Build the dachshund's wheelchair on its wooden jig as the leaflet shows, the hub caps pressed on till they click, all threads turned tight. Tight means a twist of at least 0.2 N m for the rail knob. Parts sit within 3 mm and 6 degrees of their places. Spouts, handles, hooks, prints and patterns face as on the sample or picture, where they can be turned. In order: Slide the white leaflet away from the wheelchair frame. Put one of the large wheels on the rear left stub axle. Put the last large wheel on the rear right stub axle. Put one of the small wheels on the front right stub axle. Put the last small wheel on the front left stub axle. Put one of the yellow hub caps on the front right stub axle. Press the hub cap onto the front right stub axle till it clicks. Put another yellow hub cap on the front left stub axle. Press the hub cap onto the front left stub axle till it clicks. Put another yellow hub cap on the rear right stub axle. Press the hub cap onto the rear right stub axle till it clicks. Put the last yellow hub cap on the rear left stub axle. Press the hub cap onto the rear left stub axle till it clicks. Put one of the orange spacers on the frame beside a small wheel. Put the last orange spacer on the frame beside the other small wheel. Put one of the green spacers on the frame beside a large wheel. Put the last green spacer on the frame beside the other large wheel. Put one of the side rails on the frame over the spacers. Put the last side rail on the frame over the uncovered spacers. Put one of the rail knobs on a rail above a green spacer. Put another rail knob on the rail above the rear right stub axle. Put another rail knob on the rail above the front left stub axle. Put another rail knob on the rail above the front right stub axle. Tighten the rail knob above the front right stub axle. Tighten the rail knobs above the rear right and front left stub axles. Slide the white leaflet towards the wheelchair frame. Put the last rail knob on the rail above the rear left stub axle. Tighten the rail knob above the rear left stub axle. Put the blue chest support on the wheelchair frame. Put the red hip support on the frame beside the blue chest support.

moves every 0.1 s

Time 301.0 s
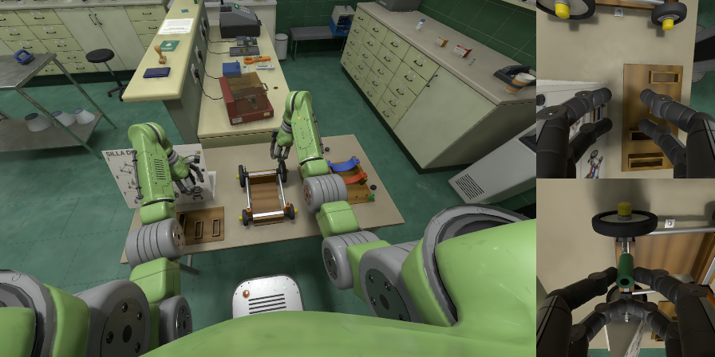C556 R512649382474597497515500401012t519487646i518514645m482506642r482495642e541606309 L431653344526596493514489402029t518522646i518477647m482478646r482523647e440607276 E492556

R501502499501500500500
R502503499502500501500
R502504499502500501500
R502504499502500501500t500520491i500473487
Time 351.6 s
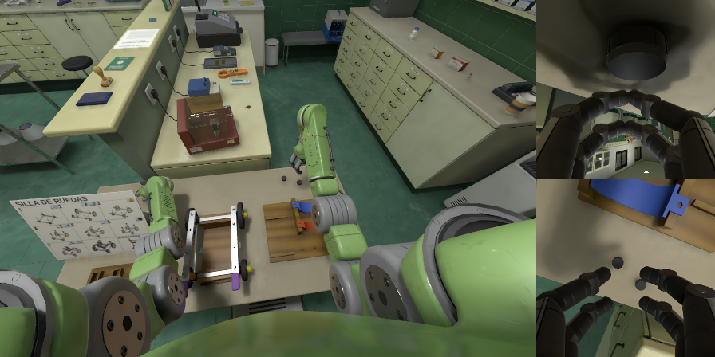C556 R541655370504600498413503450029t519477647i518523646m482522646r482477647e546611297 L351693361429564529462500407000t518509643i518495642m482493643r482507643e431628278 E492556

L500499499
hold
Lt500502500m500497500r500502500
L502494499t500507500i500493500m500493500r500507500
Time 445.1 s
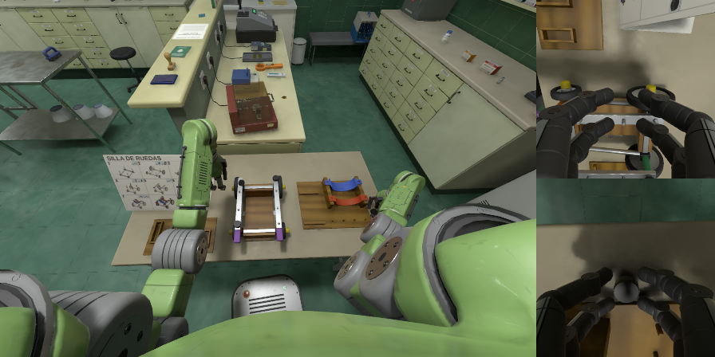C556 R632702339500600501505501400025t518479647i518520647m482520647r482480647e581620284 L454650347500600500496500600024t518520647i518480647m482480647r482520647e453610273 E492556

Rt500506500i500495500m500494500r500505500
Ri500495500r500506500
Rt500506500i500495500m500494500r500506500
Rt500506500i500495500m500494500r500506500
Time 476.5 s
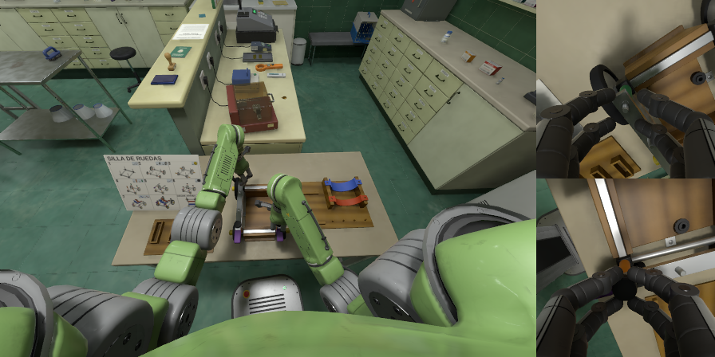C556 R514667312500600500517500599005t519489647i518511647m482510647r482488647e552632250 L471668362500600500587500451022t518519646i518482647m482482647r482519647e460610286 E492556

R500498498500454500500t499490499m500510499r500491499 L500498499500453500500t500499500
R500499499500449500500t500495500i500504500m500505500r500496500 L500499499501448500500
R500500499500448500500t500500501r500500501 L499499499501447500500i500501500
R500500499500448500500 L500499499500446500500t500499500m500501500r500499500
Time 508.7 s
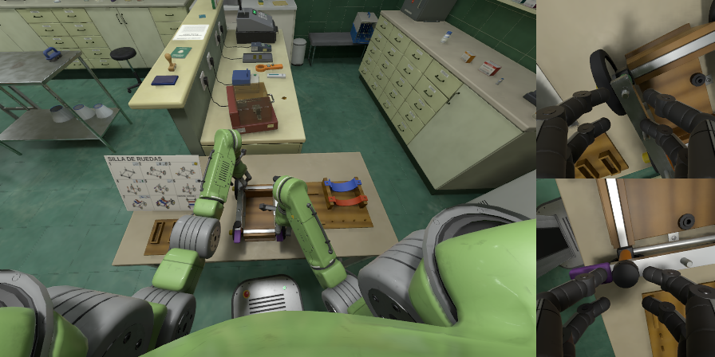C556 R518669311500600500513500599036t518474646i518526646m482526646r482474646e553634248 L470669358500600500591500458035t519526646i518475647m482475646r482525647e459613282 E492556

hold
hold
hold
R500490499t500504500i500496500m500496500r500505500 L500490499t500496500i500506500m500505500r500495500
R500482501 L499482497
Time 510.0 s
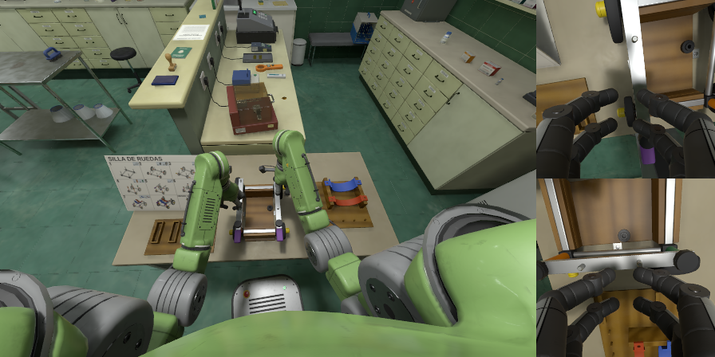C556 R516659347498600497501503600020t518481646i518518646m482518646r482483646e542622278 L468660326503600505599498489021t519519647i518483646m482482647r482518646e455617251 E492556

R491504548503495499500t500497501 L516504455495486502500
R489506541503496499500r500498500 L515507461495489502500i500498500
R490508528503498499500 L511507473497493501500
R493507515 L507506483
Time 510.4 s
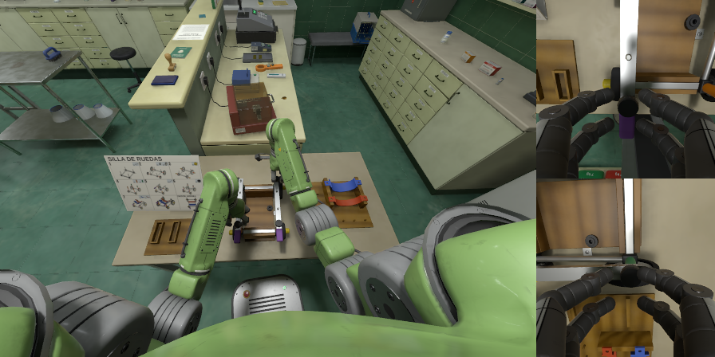C556 R512662363500600499497501600024t518480646i518520647m482520647r482480647e537622293 L473662311500600501600500503025t519520647i518480647m482480647r482520647e454619239 E492556

R497504505502499500500 L504504491499499500500
R499500500
L501500498499500500500
R500500499
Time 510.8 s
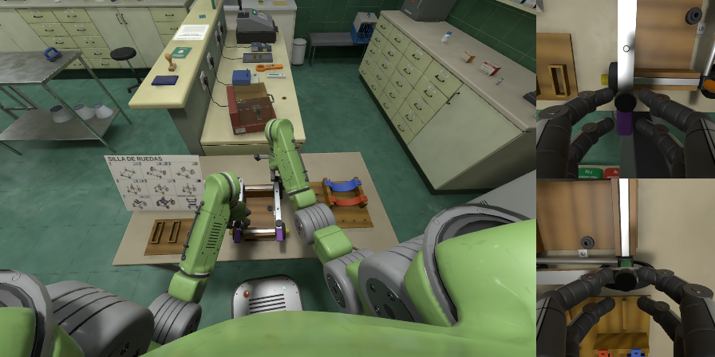C556 R512663364500600500496500600024t518480646i518520647m482520647r482480647e536623294 L473663310500600500600500504025t519520647i518480647m482480647r482520647e453619238 E492556

hold
hold
hold
hold
L500500500
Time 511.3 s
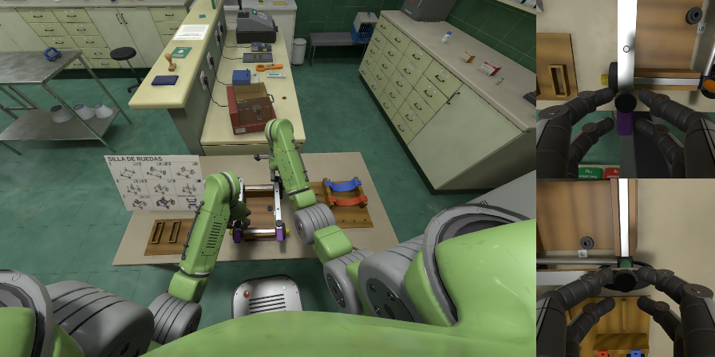C556 R512663364500600500496500600024t518480646i518520647m482520647r482480647e536623294 L474663310500600500600500503025t519520647i518480647m482480647r482520647e453619238 E492556

hold
hold
hold
R501499499500496500500 L500499499500496500500
R501499499500489500500 L500499499500488500500
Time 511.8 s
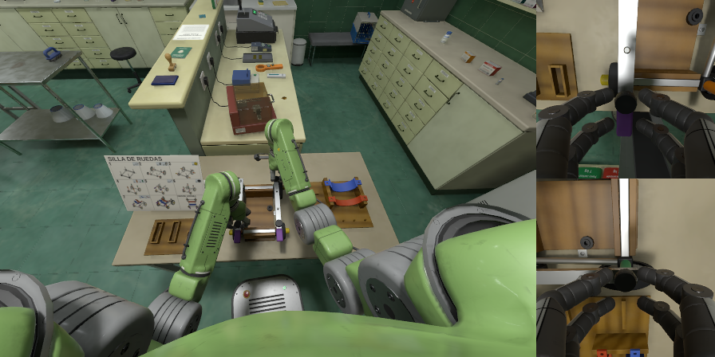C556 R512663364500600500494500600024t518480646i518520647m482520647r482480647e536623294 L473663310500600500600500506025t519520647i518480647m482480647r482520647e453619238 E492556

R500500498500475500500 L500500499500476500500
R500500499500459500500 L500501499500462500500
R500501499500449500500 L500501499500452500500
R501501499500446500500 L501501499500449500500e500507502
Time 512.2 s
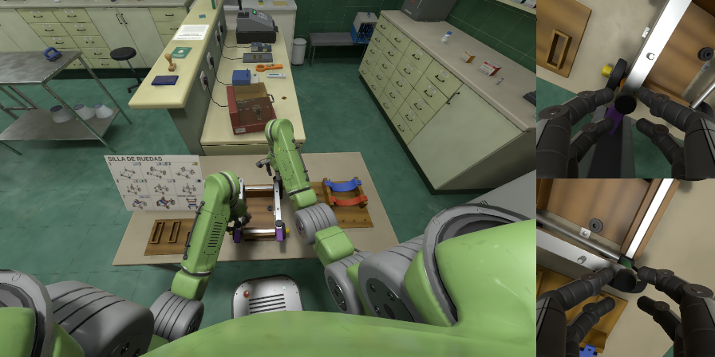C556 R512663364500600500442500581025t518480646i518520647m482520647r482480647e536621294 L473663311500600500583500555025t519520647i518480647m482480647r482520647e454622239 E492556

R500501499500445500500e501495499 L501502499500449500500e500502500
R500501499500446500500 L500502499500449501500
R500502499500446500500e500499500 L500502498500449500500e500502501
R500501499500445500500e500501501 L500501499500449500500e500500500
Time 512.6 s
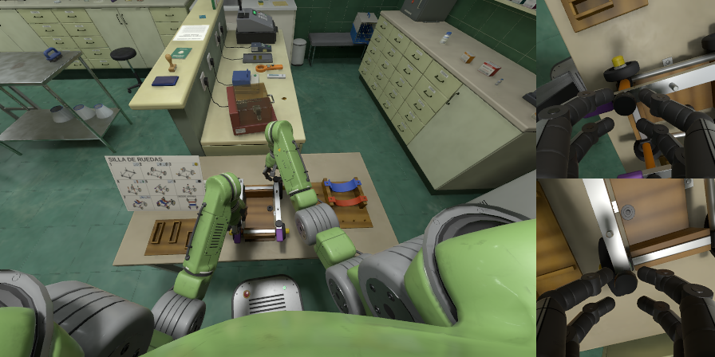C556 R512665364500600500401500512025t518480646i518520647m482520647r482480647e537620293 L474665311500600500521500598025t519520647i518480647m482480647r482520647e454625239 E492556

R500500499500445500500e500502501 L500501499500449500500e500500501
R500501499500446500500 L500501499500449500500
R500501499500446500500e500499500 L500501499500449500500e500502501
R500501499500445500500e500501500 L500501499500449500500e500499501
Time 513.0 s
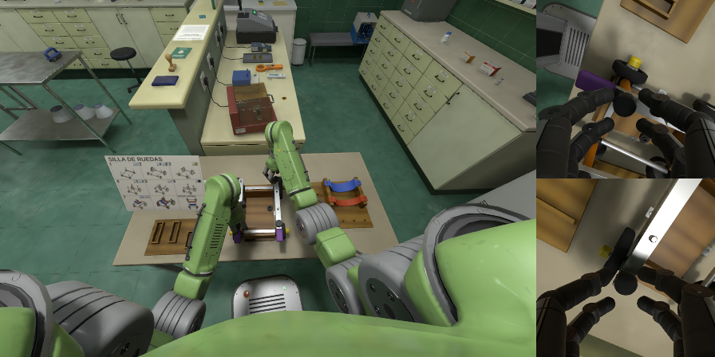C556 R512666364500600500424500435025t518480646i518520647m482520647r482480647e537620293 L473666311500600500446500584025t519520647i518480647m482480647r482520647e454625239 E492556

R500501499500445500500 L500502499500449500500
R501501498500446500500 L500502499500449500500
R501501499500446500500 L501501499500449500500
R500501499500446501500 L501501499500450500500
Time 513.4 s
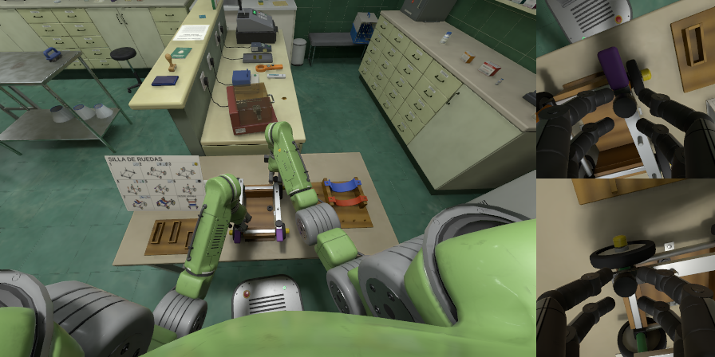C556 R512666364500600499496499400025t518480646i518520647m482520647r482480647e537618293 L473666311500600500403500522025t519520647i518480647m482480647r482520647e454628240 E492556

R500501499500445500500 L500501499500450500500
R500501499501445500500 L500501499500449500500
R500501499501446500500 L500502499500449500500
R500501498500446500500 L500502499500450500500
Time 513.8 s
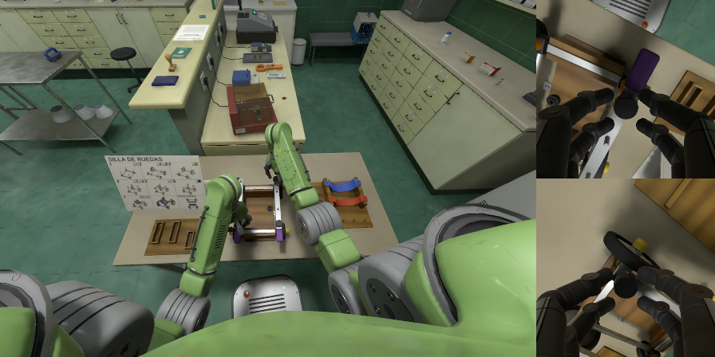C556 R512667364500600500571500430025t518480646i518520647m482520647r482480647e537615292 L473667310500600500415500448025t519520647i518480647m482480647r482520647e454633241 E492556

R500501499500446500500 L500501499500450500500
R500501499500446500500 L500501499500449500500
R501501499500446500500t500501500i500499500m500498500r500501500 L500501499500449500500t500497499i500502499m500503499r500497499
R501501499500445500500t500504499i500493498m500493498r500507498 L500501499500449500500t500494498i500508498m500508498r500492498
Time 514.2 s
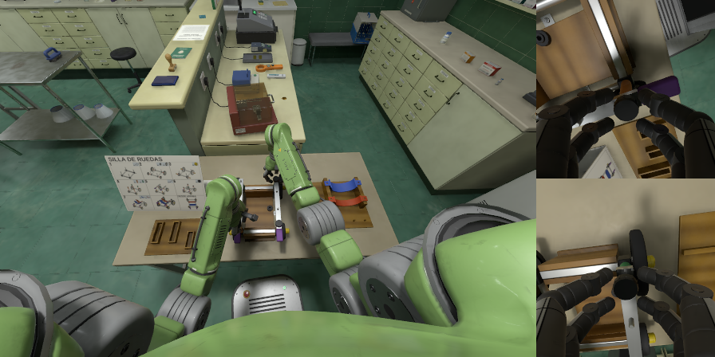C556 R512668364500600500600500505024t518480646i518520647m482520647r482480647e537612291 L473668311500600500475500403024t519520647i518480647m482480647r482520647e454633241 E492556

R501501499500446500500t500502500i500498500m500498500r500502500 L501502499500450500500t500498499i500502499m500502499r500498499
R500501499500446500500t500502499i500497499m500497499r500503499 L501502499500450500500t500496499i500505499m500506499r500495499
R500501499500457500500t500505499i500494498m500493498r500506498 L500501499501459500500t500500501i500500501m500500501r500500501
R500500499500477500500t500504501i500497501m500496501r500503501 L500500499501477500500t500497501i500502501m500503501r500497501
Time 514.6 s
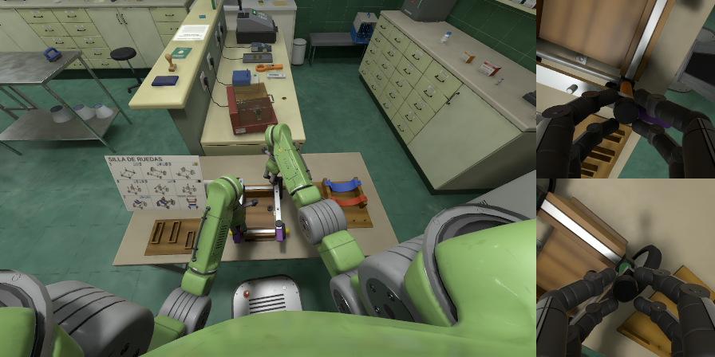C556 R512669364501600500569499572016t518484646i518515645m482515645r482485645e537610291 L473669311500600500544500410014t519515646i518485645m482486646r482515646e454634241 E492556

L500499499500493499500t500497501i500502501m500503501r500497501
R500499499500502501500t500503501i500499502m500498502r500501502 L500499499500503500500t500496500i500504500m500504500r500496500
R500499499500516500500t500505500i500496500m500495500r500504500 L500500498500516500500t500495500i500504500m500505500r500495500
R500500499500536500500t500506500i500495500m500494500r500505500 L500500499500535500500t500495500i500505500m500505500r500495500
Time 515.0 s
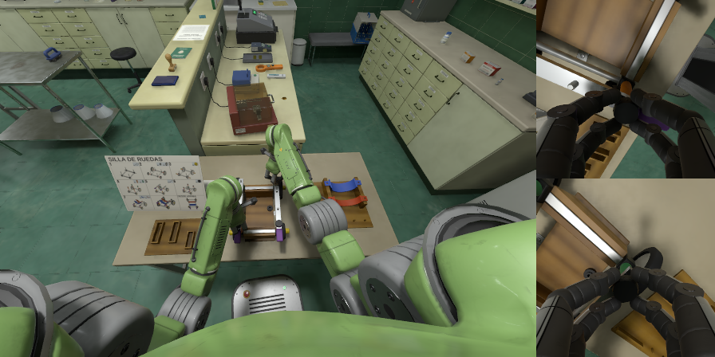C556 R512669364500600500572500570008t518488647i518513647m482511647r482488647e537610291 L473669310500600500541500409008t519511646i518488646m482489647r482512647e454634241 E492556

R500499499500550500500t500501500i500495500m500494500r500506500 L500499499500547500500t500495500i500504500m500505500r500495500
R501499499500554500500i500495500m500499500r500505500 L500499499500551500500t499495500i500505500m500505500r500501500
R501499499501554500500i500495500r500506500 L500500499500551500500t499499499i500502499m500502499r500498499
R500499499501554500500t500506498i500496498m500493497r500505497 L500500499500551500500t499495498i500508497m500508497r500491497
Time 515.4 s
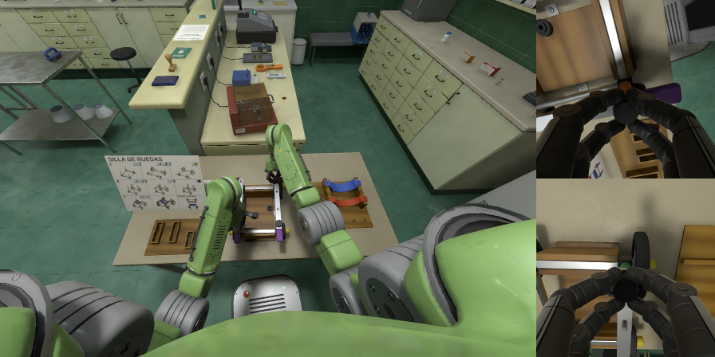C556 R512669364500600500600500499003t518489647i518508647m482509648r482492648e537613291 L473669310500600500468500405000t519507647i518491647m482493647r482510647e454631240 E492556

R500500499500554500500t500509497i500492496m500488495r500510495 L500499499500551500500t500492496i500512494m500512494r500485494
R500500499500554500500t500512495i500488493m500484492r500513492 L500499499501551500500t500490496i500514494m500515493r500484493
R500499499500554500500t500509496i500487493m500486493 L500499499501551500500
R500498499500554500500m500486494r500513494 L500499499500551500500m500513494
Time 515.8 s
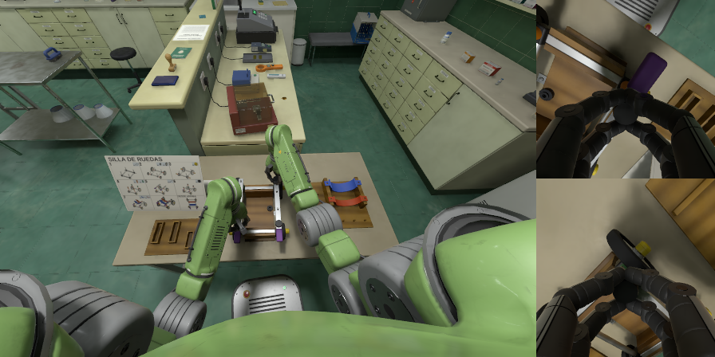C556 R512669364500600500567500426000t519493646i518506646m482506646r482494646e537617292 L473669310500600500411500455000t520502645i518495645m482495646r482507646e454628239 E492556

R500498499500554500500t500508496r500512495 L500498499500551500500m500513494r500486494
R500498500500554500500i500489495m500487494r500511495 L500498499500551500500
R500498500500554500500r500512495 L500498500500551500500
R501498499500554500500 L500498500500551500500
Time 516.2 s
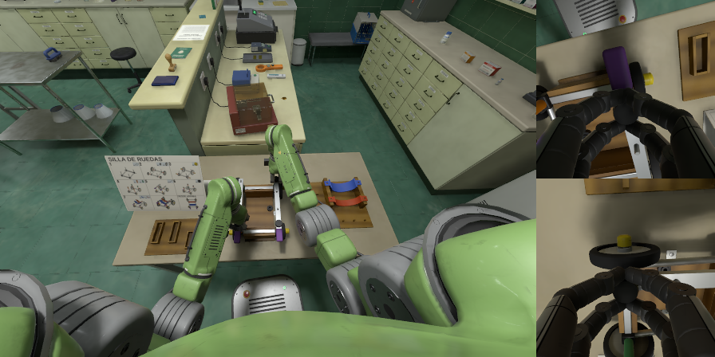C556 R512669364500600500492500400000t519493646i518506646m482506646r482494646e537621292 L473669310500600500405500530000t520502645i518495645m482495646r482506646e453624238 E492556

R501498499500554500500 L500499499500551500500
R501498499500554500500 L500499500500551500500
R501498499500554500500 L501498500500551500500
R500498499500554500500 L501498499501551500500
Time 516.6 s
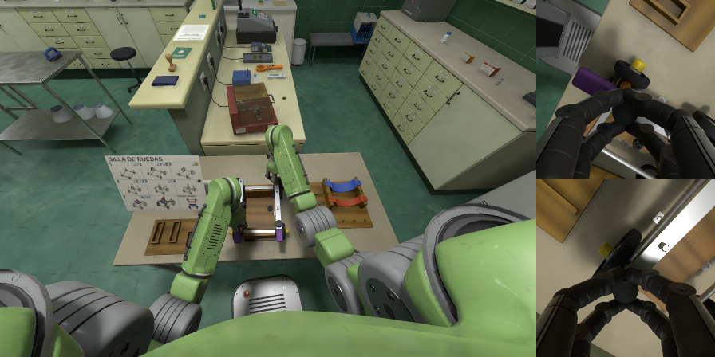C556 R512669364500600500422500438000t519493646i518506646m482506646r482494646e537624293 L474669310500600499453501588000t520502645i518495646m482496646r482505646e453620237 E492556

R501498499500554500500r500512494 L501498499501552500500e500498500
R501498499500554500500 L500498499500551500500
R501498499500554500500 L500498499500551500500
R501499499500554500500i500489495m500486494 L501498499500551500500
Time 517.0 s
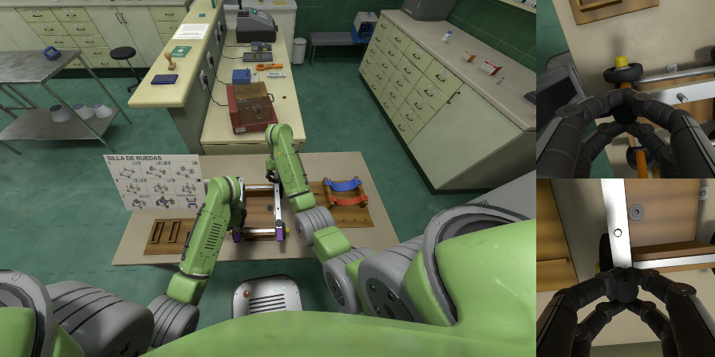C556 R512668364500600500401500515000t519494646i518506646m482506646r482494646e537626293 L473668310500600500529500596000t520501645i518495646m482496646r482504646e453616237 E492556

R501498499500554500500 L501498499500551500500
R501498499500554500500 L500499499500551500500
R500499499500554500500m500486493 L500498499501551500500
R500498499500554500500 L501498499501551500500
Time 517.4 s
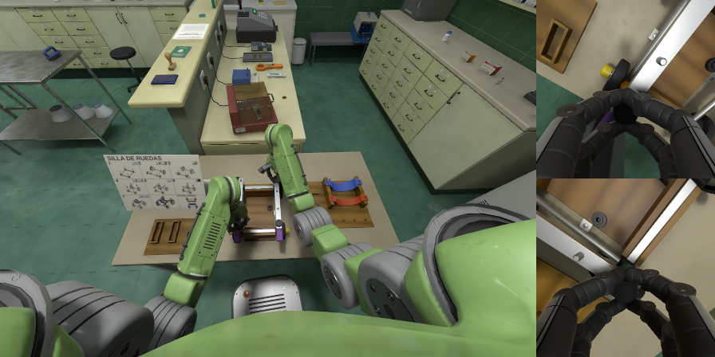C556 R512668364500600500444500583000t519494646i518506646m482506647r482494646e536628294 L473668310500600500588500548000t520501645i518495645m482496646r482505646e453613236 E492556

R501498499500554501500 L501498500500551500500
R501498499500554501500 L500498500500551500500
R501498498500554500500 L500498499500551500500
R500498499500554500500 L501498499500552500500
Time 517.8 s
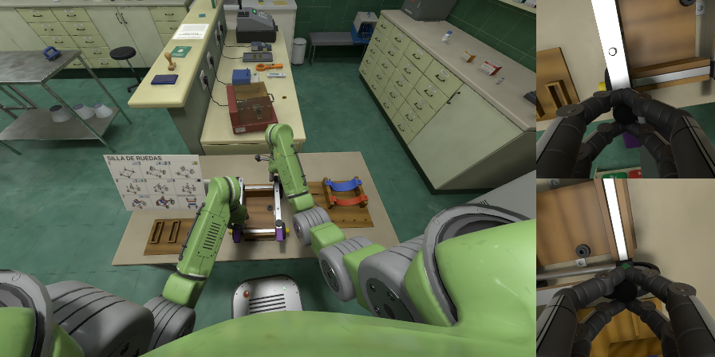C556 R512668364500600500522500598000t519494646i518506646m482506646r482494646e536630295 L473668310500600500596500473000t520501645i518495645m482496646r482505646e453612236 E492556

R500498499500541500500 L501498499500540500500
R500498498500520500500 L501498499500519500500
hold
hold
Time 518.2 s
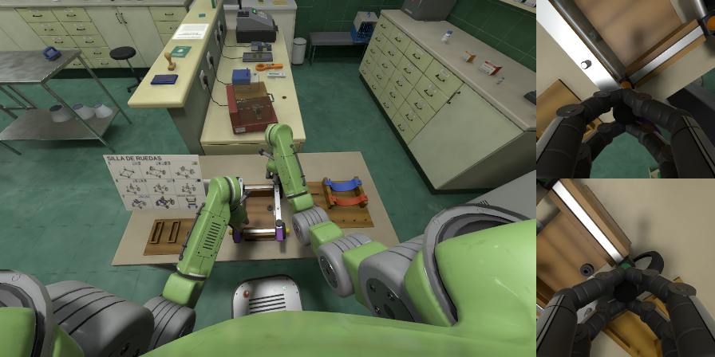C556 R512668364500600500557500582000t519494646i518506646m482506646r482494646e536631295 L473668310500600500580500440000t520501645i518495645m482496646r482505646e453612236 E492556

Rt499506498i500492497m500490496r500509496 Lm500512494
R500498499500501500500t500502499i500497499m500496499r500503499 L500498499500501500500t499500499i500505497m500506496r500494496e500503502
R500498499500502500500t500499500i500501500m500501500r500499500 L500498499500502500500t499509501i500495500m500495499r500504499e501505502
R500498498500502500500t500499500r500499500 L501498499501502500500t499515502i500488501m500487501r500511501e500504502
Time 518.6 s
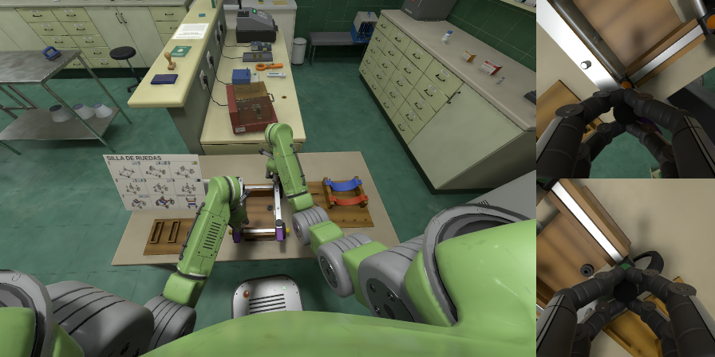C556 R512667364500600500558500581000t519493646i518507646m482507647r482493647e536631295 L473667310500600500579500439000t520504645i518494645m482495645r482506646e453613236 E492556

R500498498t500498499i500502499m500502499r500498499 L501497499t499514502i500487501m500486501r500512501e501504502
R500497499501494500500t500498500i500502500m500502500r500497500 L501496500500494500500t499511501i500488501m500487501r500511501e501506503
R501496499501483500500t500494500i500506500m500507500r500493500 L501498499499483500500t499503500i500495500m500494500r500507500e501507504
R501496499500467500500t499491501i500509500m500510499r500490500 L501499498500467500500i500499500m500499500r500502500
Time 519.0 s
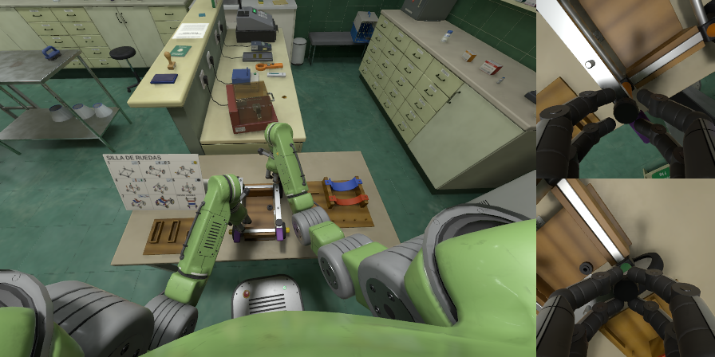C556 R512666364500600501549499587005t519489646i518511647m482511647r482489646e536630295 L474666311500600500585500448022t518519647i518481646m482481646r482519647e453615237 E492556

R500498499500454500500i500509500m500510499r500491500 L500499499500454500500i500501500r500499500
R500500499500448500500t499497500i500505500m500505500r500496500 L500499499500449500500t500499500m500502500
R500500499500447500500i500501500m500501500 L500499499500449500500i500501500
R500499499500448500500 L500500499500450500500
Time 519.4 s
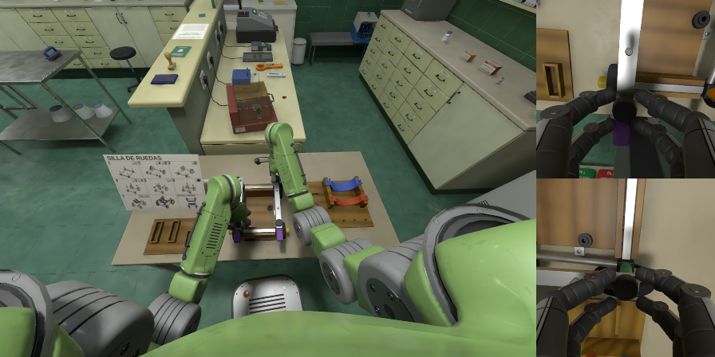C556 R512666364500600501476499597019t518483646i518518647m482519646r482482646e536629295 L474666311500600500598500519020t518518647i518482646m482482646r482518647e453619238 E492556

R501499498500448500500 L500500499500450500500
R501499499500448500500m500499500 L500499499500450500500
R500499499500448500500 L500499499500450500500
R500499499500448500500 L500500499500450500500
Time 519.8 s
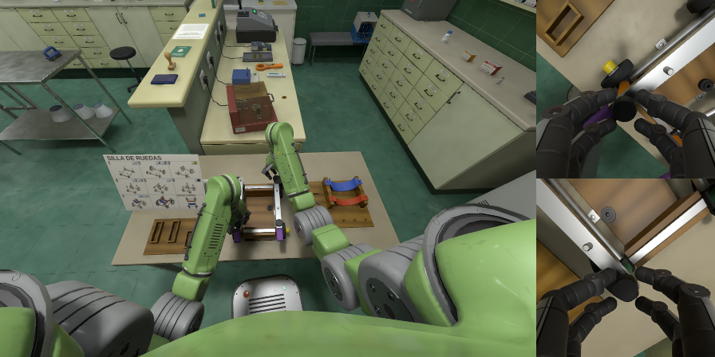C556 R512666364499600500414499552019t518483646i518518646m482518646r482482646e536627294 L474666311500600500558500581019t518517647i518482646m482483646r482518647e454624239 E492556

R500500499500448499500 L500500499500449500500
R500499499500448500500e499496499 L501500499500449500500e501503502
R500499499500448500500 L501500499499450500500
R500499499500448500500e500498500 L500499498500450500500e500499501
